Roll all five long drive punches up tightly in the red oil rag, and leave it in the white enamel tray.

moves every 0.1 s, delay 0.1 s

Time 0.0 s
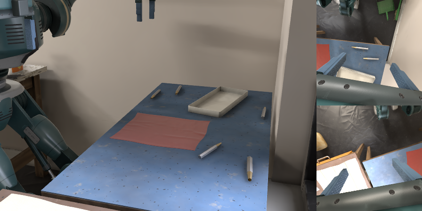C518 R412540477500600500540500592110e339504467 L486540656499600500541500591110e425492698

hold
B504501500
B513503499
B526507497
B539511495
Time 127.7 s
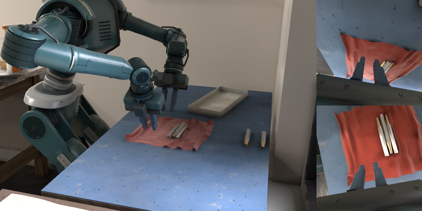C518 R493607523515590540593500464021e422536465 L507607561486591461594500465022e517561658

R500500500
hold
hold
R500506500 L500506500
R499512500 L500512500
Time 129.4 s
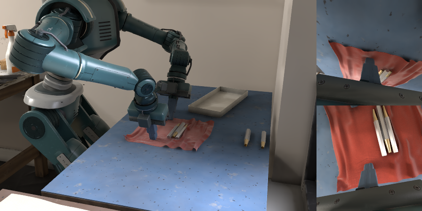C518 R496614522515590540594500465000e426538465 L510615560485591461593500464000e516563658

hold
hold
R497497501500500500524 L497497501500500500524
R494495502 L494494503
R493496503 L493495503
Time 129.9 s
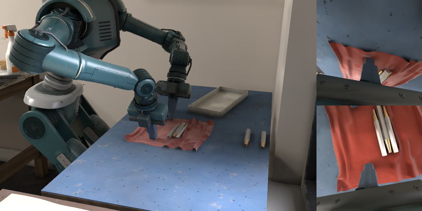C518 R496614522515590540594500465002e426538465 L509615560485591461593500464000e516563658

R494499503 L494499503
R496504502 L496504501
R498507501 L498507500
R500506500 L500506500
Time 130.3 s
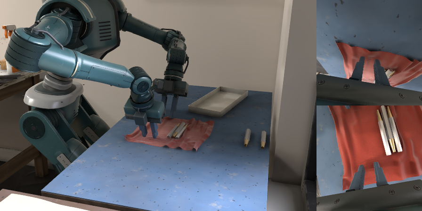C518 R493614523515591540593500465024e424537465 L507614562485591461593500464024e516563659

L501503500
R503503498 L503502499
R506503497500500500490 L506502498501500500490
R509503496500500500490 L509502497501500500490
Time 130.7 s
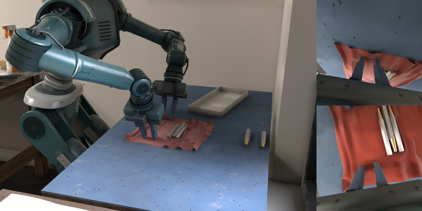C518 R493615523515590540594500465024e425538465 L507615561485590460593500464024e516564659

R508503496500500500491 L509502497500500500490
R505503497500500500493 L505502498500500500493
L502502499500500500495
L501502500
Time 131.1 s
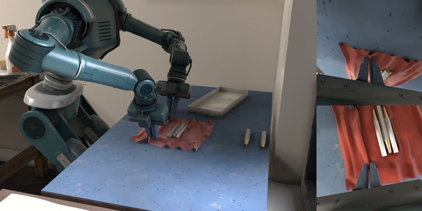C518 R496615522516590540594500465006e426538465 L510615560485591460593500464004e516564658

hold
hold
hold
R502498499 L503498499
R504493498 L505493499
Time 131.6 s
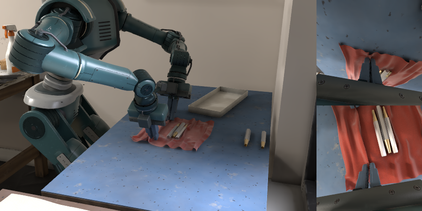C518 R496615522515590540594500465006e426538465 L510615560485591460593500464002e516564658

R508490496 L509490497500500500495
R511489495 L512489496
R514490494 L516491494
R517492493 L517493494
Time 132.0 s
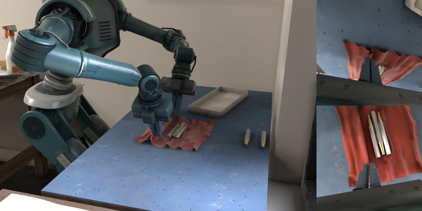C518 R500611520515590540594500465005e427538465 L514611559485591461593500464002e517562657

R518496492 L518496494
R517499492 L518500494
R515502493e512499500 L515503495
R513504494499500500500 L513504496500499499500
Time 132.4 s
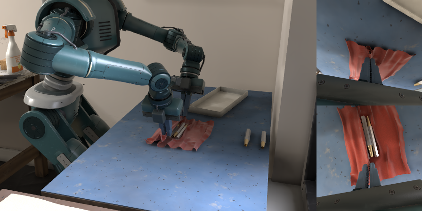C518 R507609517515590540594500465005e432539465 L521610556484591461593501464002e517560653

R511506495 L510505497
R507506497 L508506497
R504504498 L505504498
R502501499500500500495
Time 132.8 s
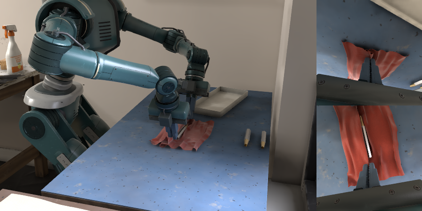C518 R511611515515591540594500465003e436539466 L525612555485591461593500464002e517561651

hold
R500500500
hold
hold
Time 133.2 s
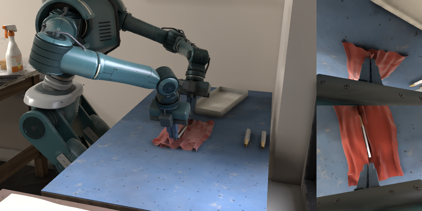C518 R511611515515591540594500465002e437539466 L525612555485591461593500464002e517561651

hold
hold
hold
hold
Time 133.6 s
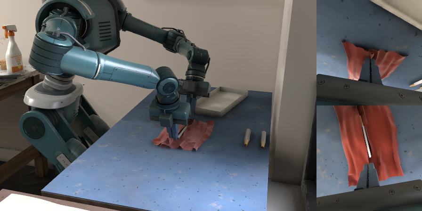C518 R511611515515591540594500465002e437539466 L525612555485591461593500464002e517561651

hold
hold
hold
hold
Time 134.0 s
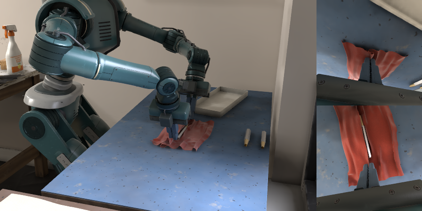C518 R511611515515591540594500465002e437539466 L525612555485591461593500464002e517561651

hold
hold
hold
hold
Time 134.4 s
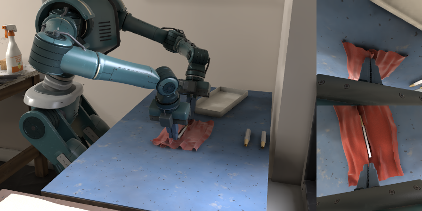C518 R511611515515591540594500465002e436539466 L525612555485591461593500464002e517561651

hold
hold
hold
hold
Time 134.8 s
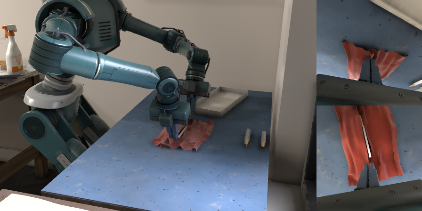C518 R511611515515591540594500465002e436539466 L525612555485591461593500464002e517561651

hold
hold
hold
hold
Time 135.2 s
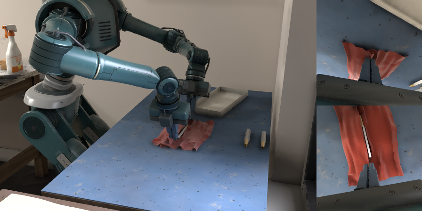C518 R511611515515591540594500465002e436539466 L525612555485591461593500464002e517561651

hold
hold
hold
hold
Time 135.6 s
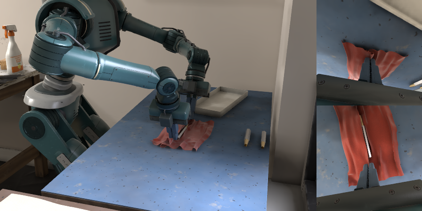C518 R511611515515591540594500465002e437539466 L525612555485591461593500464002e517561651

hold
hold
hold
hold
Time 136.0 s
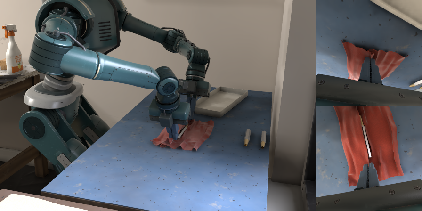C518 R511611515515591540594500465002e437539466 L525612555485591461593500464002e517561651

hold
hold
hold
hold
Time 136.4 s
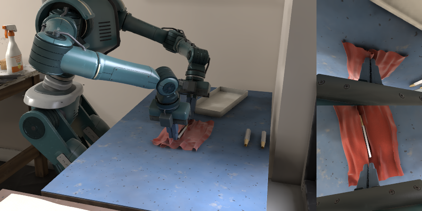C518 R511611515515591540594500465002e437539466 L525612555485591461593500464002e517561651

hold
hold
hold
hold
